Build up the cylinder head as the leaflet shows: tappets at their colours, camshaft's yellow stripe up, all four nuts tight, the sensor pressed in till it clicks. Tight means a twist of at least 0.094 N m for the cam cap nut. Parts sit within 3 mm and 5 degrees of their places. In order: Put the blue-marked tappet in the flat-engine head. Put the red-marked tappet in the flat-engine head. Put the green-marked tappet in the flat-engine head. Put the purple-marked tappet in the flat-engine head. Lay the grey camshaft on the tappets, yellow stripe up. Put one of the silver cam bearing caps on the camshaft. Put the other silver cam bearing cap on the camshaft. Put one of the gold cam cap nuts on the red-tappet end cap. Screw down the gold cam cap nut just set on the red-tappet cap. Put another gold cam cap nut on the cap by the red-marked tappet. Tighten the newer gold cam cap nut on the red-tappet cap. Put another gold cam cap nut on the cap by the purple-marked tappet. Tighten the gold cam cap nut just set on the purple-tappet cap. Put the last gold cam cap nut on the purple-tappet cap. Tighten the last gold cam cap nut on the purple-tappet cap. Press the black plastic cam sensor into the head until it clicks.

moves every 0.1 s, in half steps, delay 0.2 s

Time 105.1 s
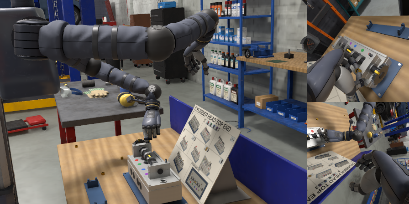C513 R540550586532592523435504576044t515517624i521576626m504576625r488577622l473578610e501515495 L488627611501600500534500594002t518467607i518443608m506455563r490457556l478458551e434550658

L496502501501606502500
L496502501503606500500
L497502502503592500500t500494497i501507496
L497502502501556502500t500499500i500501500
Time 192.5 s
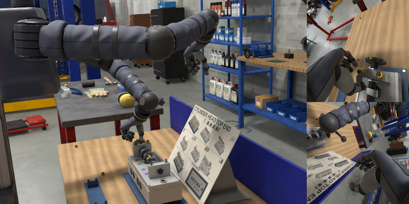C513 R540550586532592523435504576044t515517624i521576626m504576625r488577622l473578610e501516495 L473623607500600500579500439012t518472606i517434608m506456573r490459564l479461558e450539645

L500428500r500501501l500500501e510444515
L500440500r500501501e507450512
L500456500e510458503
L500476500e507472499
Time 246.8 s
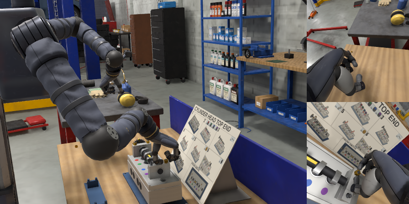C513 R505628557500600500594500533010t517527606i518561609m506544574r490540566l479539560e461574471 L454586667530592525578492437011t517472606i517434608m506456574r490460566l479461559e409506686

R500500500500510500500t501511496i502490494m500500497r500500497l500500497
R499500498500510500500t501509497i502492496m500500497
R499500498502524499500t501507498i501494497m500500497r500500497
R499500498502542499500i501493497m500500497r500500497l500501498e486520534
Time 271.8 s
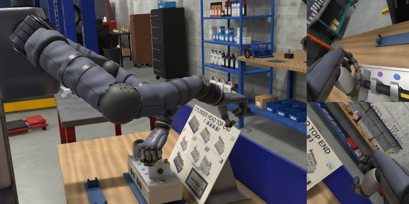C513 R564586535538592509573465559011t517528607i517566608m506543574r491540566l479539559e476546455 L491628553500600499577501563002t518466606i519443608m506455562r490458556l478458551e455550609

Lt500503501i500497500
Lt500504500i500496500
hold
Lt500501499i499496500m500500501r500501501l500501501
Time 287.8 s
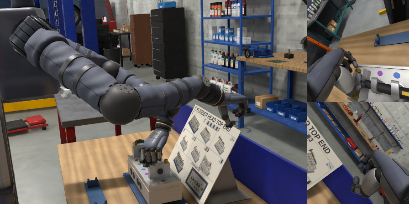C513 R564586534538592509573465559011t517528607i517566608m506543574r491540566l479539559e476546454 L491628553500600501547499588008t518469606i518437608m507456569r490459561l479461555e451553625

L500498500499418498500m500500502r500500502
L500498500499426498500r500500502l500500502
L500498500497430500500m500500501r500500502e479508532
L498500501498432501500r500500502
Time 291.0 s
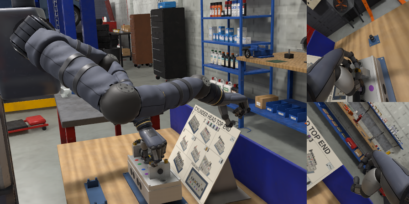C513 R564586535538592509573465559011t517528607i517566608m506543574r491540566l479539559e476546454 L491628554500600500451500587001t517466606i521443608m506456566r490459558l479460553e452541639

L500498500500550500500e491530489
L499498498500558500500m500499499r500499499l500499499e478556485
L499500498500566500500
L499500498500582500500
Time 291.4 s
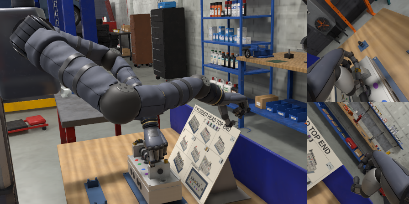C513 R564586535538592509573465559011t517528607i517566608m506543574r491540566l479539559e476546454 L492628554500600501485500599001t518466606i521443609m506456564r490459557l478459551e451546636

L499500498500598500500
L497500500500604500500e520510396
L497498500500600500500t501494497i499508495r500499500
L497498500500568500500t500498499i499503499
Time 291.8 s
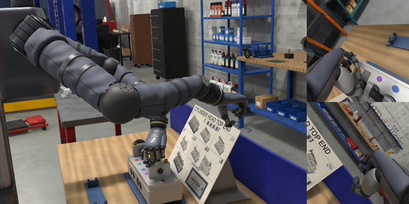C513 R564586535538592509573465559011t517528607i517566608m506543574r491540566l479539559e476546455 L491628553500600500547500588001t517466606i521443609m506456563r490458556l478458551e454550620

L498498501500532500500t500501500i500499500r500501500
Lt500502500i502498500r500501500
L498500501502502499500t500503499i501497499
Lt500504501i501497500
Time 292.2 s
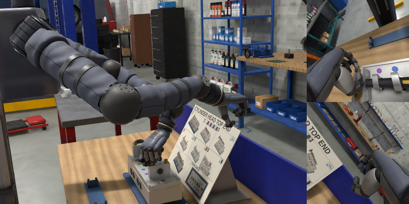C513 R564586535538592509573465559011t517528607i517566608m506543574r491540566l479539559e477546455 L491628553500600499578501562004t518467607i520441609m506456563r490458556l478458551e455549608

Lt500504501
L501500502500494500500t500501500i500497500m500501503r500501502l500501501
L501500502500456500500t500498499i498498499m500500506r500503503l501502505
L502502503500416500500m500502507r500501506l500501504
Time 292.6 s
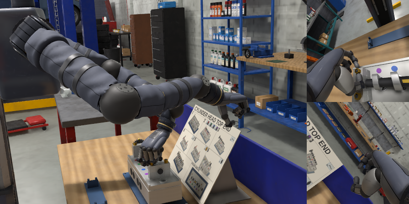C513 R564586535538592509573465559011t517528607i517566608m506543574r491540566l479539559e477546454 L491628553500600500578500563009t517471607i521438609m506456564r490458557l478458551e455549609

L502500506500396500500t500499500m500500506l501502504e472512616
L501498504499394498500i499500500m500500505r500500503l500501504
L500498503499406498500i499500500r500500502l501501504
L499500498499418498500i499500500m500500502r500500502l500500503
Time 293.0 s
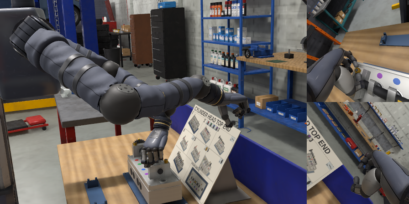C513 R564586535538592509573465559011t517528607i517566608m506543574r491540566l479539559e477546454 L492628554500600501530499596007t518469606i519437608m506457571r491460562l479461556e450552630

L499500498499426498500m500500501e476508544
L497500500497428500500r500500502l500500501e458538531
L498498501498426501500m500500501
L500498503500424500500e447560504
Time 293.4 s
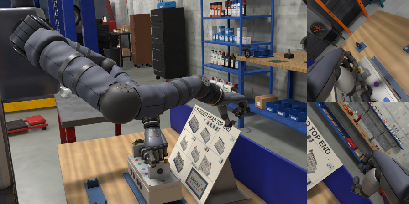C513 R564586534538592509573465559011t517528607i517566608m506543574r491540566l479539559e476546454 L491628554500600501464499593007t518469606i518437608m506457574r491460564l479461559e444554640

L498500501502416499500r499500501
L500502503502402499500
L501500502502394499500e443574443
L500500503502392499500e458558427
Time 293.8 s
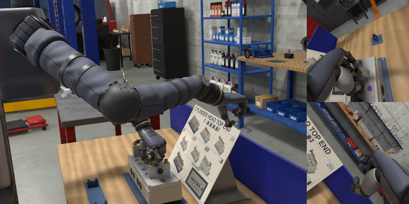C513 R564586535538592509573465559011t517528607i517566608m506543574r491540566l479539559e477546454 L491628554499600500422499563007t518469606i518437608m506457574r490460566l479461560e431569637

L498500501502392499500
L498502501502392499500e476540395
L494502499503392500500e502516396
L494500499504392502500e540486408
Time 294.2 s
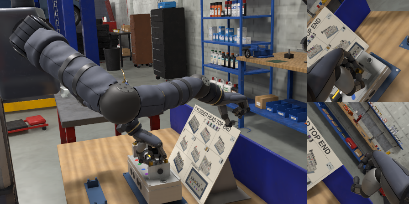C513 R564586535538592509573465559011t517528607i517566608m506543574r491540566l479539559e477546455 L491628555500600498402500479008t517470606i518437608m506457574r490460566l479461560e424580620

L496500498504418502500i500505500e549472436
L500500500503464500500e535476477
L500500503503498500500i500505500
L498500504501510502500i501505500e515490516
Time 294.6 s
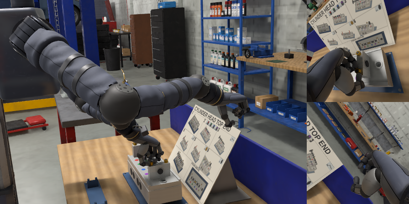C513 R564586534538592509573465559011t517528607i517566608m506543574r491540566l479539559e477546454 L491628554501600499428500431006t517470606i518440608m506457574r490460566l479461560e431577607

L498498501501532502500i501505500
L502500499501568502500i500501500
L502500499498594501500t500496498i500503497m500500499r500500499l500500499
L502500499498604501500t501492497i501506495m500500497r500500497l501500497
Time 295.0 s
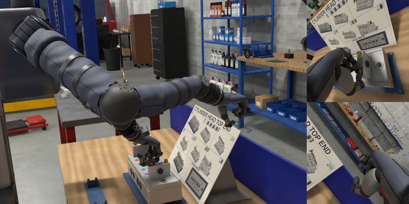C513 R564586535538592509573465559011t517528607i517566608m506543574r491540566l479539559e477546454 L491628555500600501417501445004t517470606i519443609m506457574r490460566l479461560e433575616

L500500500500604500500t501490496i502509494e517454593
L502498499500604500500m500500497r500500497
L502500499498602501500i502510495m500500497r500500497l501499497e536430568
L500500497497604502500m500500497
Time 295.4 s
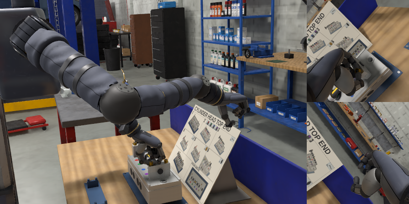C513 R564586535538592509573465559011t517528607i517566608m506543574r491540566l479539559e477546454 L491628555500600501403500526002t518467606i518443608m507457571r490460563l479461557e437566635

L500500497498592501500m500500497r500500497
L499500498497572500500t501492496m500500497r500499497l500500498e555416505
L499500498498558501500
L500500500500552500500m500500497r500499498l500500498e541440481
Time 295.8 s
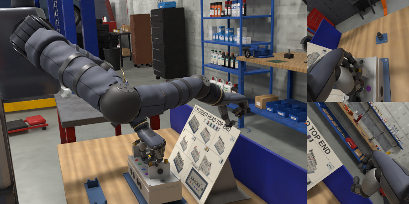C513 R564586535538592509573465559011t517528607i517566608m506543574r491540566l479539559e476546454 L492628554500600501436500577001t517466606i519443608m507457568r490460560l479460554e448548641

L500500500500550500500e519480482
L500500500500548500500
L500500500500552500500m500499498r500499499l500499499e487538487
L500500500500560500500e477560480
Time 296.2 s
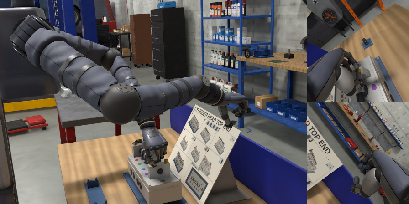C513 R564586534538592509573465559011t517528607i517566608m506543574r491540566l479539559e476546454 L492628554500600500469500595001t518466606i519443608m507457565r490459558l479460552e453541638

L500500500500570500500
L499500498500586500500m500499499r500499499l500499499
L499500498500598500500
L497500500500604500500e520506390
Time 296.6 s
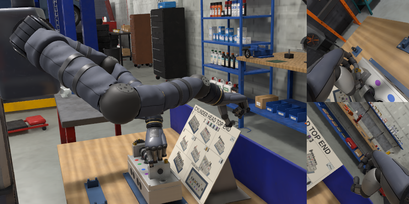C513 R564586535538592509573465559011t517528607i517566608m506543574r491540566l479539559e477546454 L491628553500600500516500599002t518466606i519442609m507455563r490458557l478459552e451550629

L497500500500596500500t500495497i501507496
L497500500500562500500t500498499i500502499
L498500501502528499500t500501500i500499500
L498500501502510499500t500503500i500497500
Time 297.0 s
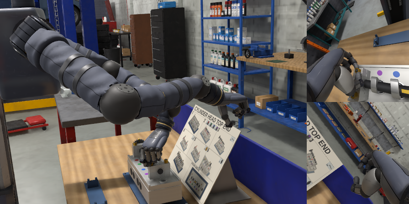C513 R564586535538592509573465559011t517528607i517566608m506543574r491540566l479539559e477546455 L491628553499600499575501566002t518466606i518443608m507455563r490458556l478458551e455550609

Lt500504500i500496500
L500500500t500504500
Lt500501500i500496500m500501503r500501502l500501501
Lt500499500i500498499m500501506r500501504l500500503
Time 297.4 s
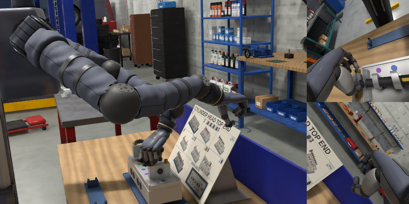C513 R564586535538592509573465559011t517528607i517566608m506543574r491540566l479539559e477546455 L491628553500600500580500560007t518470606i518439609m507455563r490458556l478458551e455550607

Ll500501503
L501500502500474500500m500500506r500501507l501502506
L501500502500432500500m500500506r500501505
L502500506500404500500m500501505r500501505l500500503e475516617
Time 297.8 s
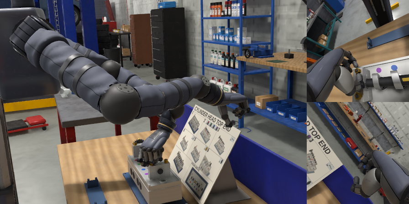C513 R564586534538592509573465559011t517528607i517566608m506543574r491540566l479539559e477546454 L491628553500600500576500565008t518470606i518437608m507456569r490459561l478460555e455550609

L502500506499396498500l500500502
L501498504499402498500
L498498501499414498500l501501502
L499500498499422498500i499500500
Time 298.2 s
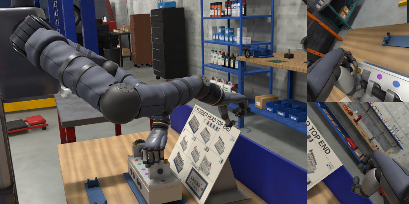C513 R564586535538592509573465559011t517528607i517566608m506543574r491540566l479539559e477546454 L492629554500600501523499597007t518469606i518437607m507457574r490460566l478460558e449553632

L499500498497426500500e467524539
L498498501498426501500e451548526
L498500504498422501500
L500500503500420500500
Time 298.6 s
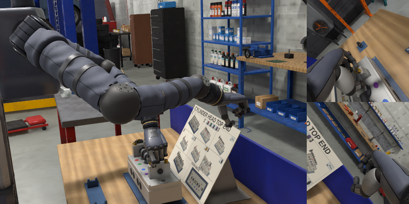C513 R564586535538592509573465559011t517528607i517566608m506543574r491540566l479539559e477546454 L491628554500600500460499592007t518469606i518437608m507457574r490460566l479461560e442557640

L498502501502414499500
L500502503502404499500
L500500503502396499500e446568438
L500500503502394499500
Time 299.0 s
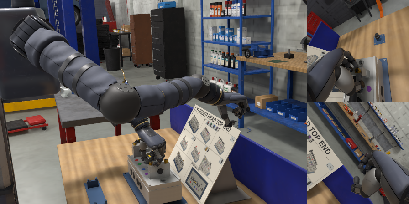C513 R564586535538592509573465559011t517528607i517566608m506543574r491540566l479539559e477546454 L491628554499600499413500550007t518469606i518437608m507457574r490460566l479461560e429571636

L498500501503394500500e470544404
L496502501503394500500
L496502501503394500500e512506402
L494502499502394503500e547478417
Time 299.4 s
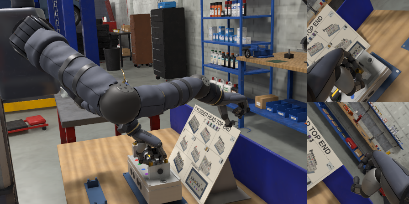C513 R564586535538592509573465559011t517528607i517566608m506543574r491540566l479539559e477546454 L491628555500600499403500475008t517469606i518437608m507457574r490460566l479461560e422581617

L497500500504416502500i500505500e556468438
Le537476473
L500500503501496502500i501505500
L498500504501510502500i501505500e515488516
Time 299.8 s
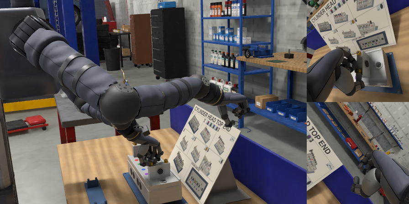C513 R564586534538592509573465559011t517528607i517566608m506543574r491540566l479539559e477546454 L491628554501600499431500428006t517469606i518439608m507457574r490460566l479461560e431577606

L497500502501530502500i501505500
L503500500500566500500i500501500
L503500500500592500500t500496499i500502498l500500499
L502500499500602500500t501492497i501505496m500500497r500500497l500500498
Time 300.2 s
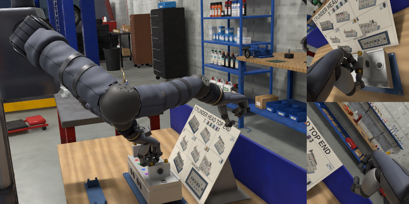C513 R564586535538592509573465559011t517528607i517566608m506543574r491540566l479539559e477546455 L491628555500600500415500447004t518469606i519443608m507457574r490460566l479461560e433575614

L502500499498604501500t501490496i502508495l501500497e517458596
L502500499498606501500m500500497r500500497
L502500499498606501500t501491496i502510495m500500497r500500497l501499497e535434574
L500500497498606501500i501510495m500500497
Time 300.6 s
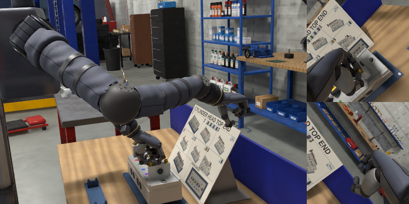C513 R564586535538592509573465559011t517528607i517566608m506543574r491540566l479539559e477546454 L491629555500600501402500521002t518467606i520443608m507457571r491460563l479461557e436567634

L499500496498596501500m500500497r500500497l500500498e558410531
L498500497498576501500m500500497r500500497l500500498
L499500498498562501500
L500500500500556500500m500500497r499499497l500499498e543434484
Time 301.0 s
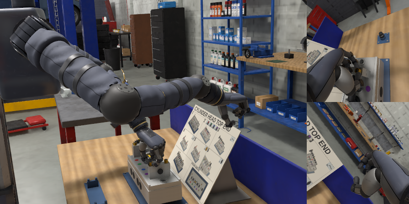C513 R564586535538592509573465559011t517528607i517566608m506543574r491540566l479539559e477546454 L492628554500600500438500578001t517466606i520443608m507457567r491460560l479461554e447549641

L500500500500552500500e525466483
L500500500500548500500
L500500500500550500500m500499498r500499499l500499499e490530487
L500500500500560500500e477560480
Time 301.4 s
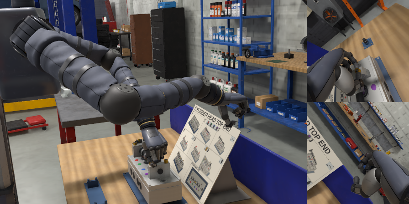C513 R564586535538592509573465559011t517528607i517566608m506543574r491540566l479539559e477546454 L492628554500600500472500596001t517466606i519443608m507457564r490460557l479460552e453541638

L499500498500570500500
L499500498500584500500m500499499r500498499l500499499
L499500498500598500500
L497500500500604500500e519508391
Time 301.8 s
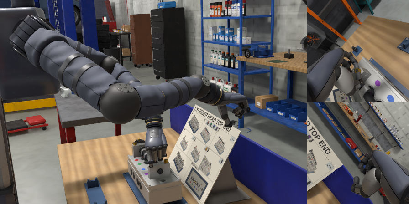C513 R564586535538592509573465559011t517528607i517566608m506543574r491540566l479539559e477546454 L491628553500600500513500599002t517466606i519443608m507456563r490459557l478459552e451550630

L497500500500602500500t501493497i501508496
L497500500500572500500t500497499i500503499
L498500501502534499500t500501500i500499500r500501500
L500500503502512499500t500502500i500498500
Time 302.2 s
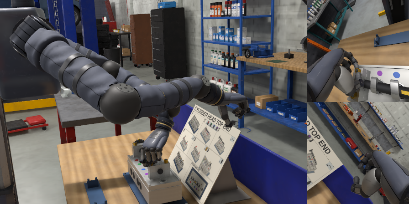C513 R564586535538592509573465559011t517528607i517566608m506543574r491540566l479539559e477546455 L491628553499600499576501565002t518466606i520443608m507455562r490457556l478458551e455550608

Lt500504501i500496500
Lt500504500
L500500500t500502500i500497500
Lt500499499i499497500m500501502r500500502l500501501
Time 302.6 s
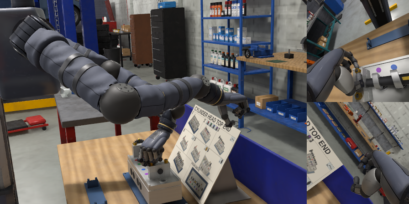C513 R564586535538592509573465559011t517528607i517566608m506543574r491540566l479539559e477546455 L491628553499600500581501558008t517470607i519439608m507455562r490458556l478458551e455550605

L500500500502494499500m500501505r500502503l500500503
L501500502502460499500i499499499m500501506r500501505l500501504
L502500503499420498500m500500506l501503504e484516606
L502500506499398498500m500500506r500500503l501502505
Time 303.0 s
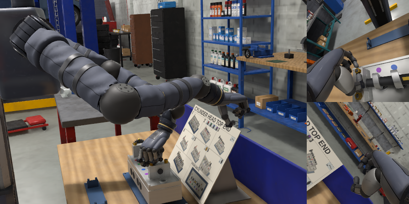C513 R564586535538592509573465559011t517528607i517566608m506543574r491540566l479539559e477546454 L491628553500600501578500562008t518469606i519437608m507456565r490459558l478458553e455551610

L501500504499394498500i499500500m500500505r500500502
L501500502497404500500r500500502l500500502
L500500500497416500500i499500501r500500502l500500501e481492566
L499500498500422500500r500500502e478500550
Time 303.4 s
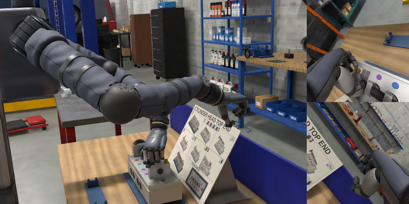C513 R564586535538592509573465559011t517528607i517566608m506543574r491540566l479539559e477546454 L492629554500600501510499599007t518469606i518437607m507456573r490460563l479461558e449553633

L499498498497426500500r500500502e459532535
L498500501497428500500e448552521
L498500504500424500500l500500501
L498500501502420499500
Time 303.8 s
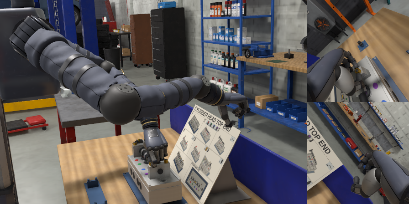C513 R564586535538592509573465559011t517528607i517566608m506543574r491540566l479539559e476546454 L491629554499600500457500590007t518469606i518437608m507456573r490460565l478461558e441558640

L500500500502412499500m499500501r500500501
L501500502502402499500
L500500503502420499500t500495500i501505500e460550455
L498500501502462499500
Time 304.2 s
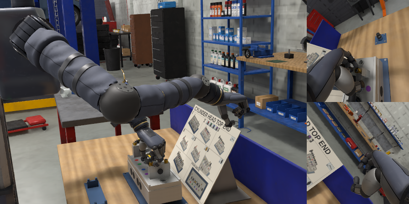C513 R564586535538592509573465559011t517528607i517566608m506543574r491540566l479539559e477546455 L491628554499600500416500554007t518469606i518437608m506456574r490460565l478461559e428572635

L501502502502494499500i501506499
L501502502500506500500t500502500i500506500
L501502502500508500500t500498498i500504498
L500502500501508502500t501490494i502510493m500500498r500500498l501500498
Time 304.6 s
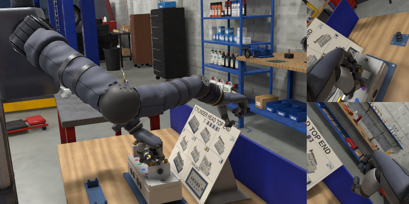C513 R564586535538592509573465559011t517528607i517566608m506543574r491540566l479539559e477546455 L491628554500600500405500532002t517466607i519441608m506456574r490460566l478461559e427574633

L500502500501530502500t502481489i504516488m501500497r500500497
L499500498500572500500t503480488i504518487l501499497
L500500497500594500500t502479488i504519487m500500497r500500497e566422545
L500500497498588501500m500500497r500500497l500500498
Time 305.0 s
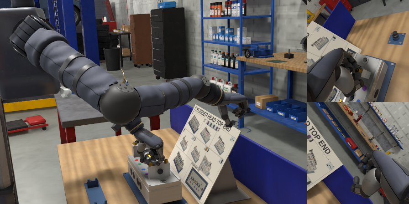C513 R564586535538592509573465559011t517528607i517566608m506543574r491540566l479539559e477546455 L491629554500600500413500548002t518466606i518442608m506456572r491460564l479461558e431569637

L499500498498578501500i504520487m500500497l500500498
L499500498500568500500i504520486m500500497r499500497l500500498
L499500498500558500500
L499502498500554500500m500500497r500499497l500499498
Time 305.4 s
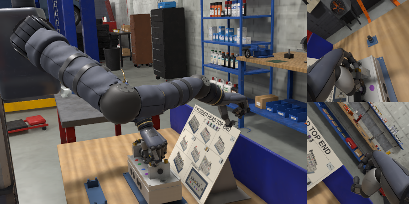C513 R564586535538592509573465559011t517528607i517566608m506543574r491540566l479539559e477546454 L492628554500600500458500591001t518465606i519442608m507456568r491460561l479460555e444554640

L499502498500552500500
L499500498500552500500m500500497r500499498l500499498
L499500498500554500500
L499500498500554500500
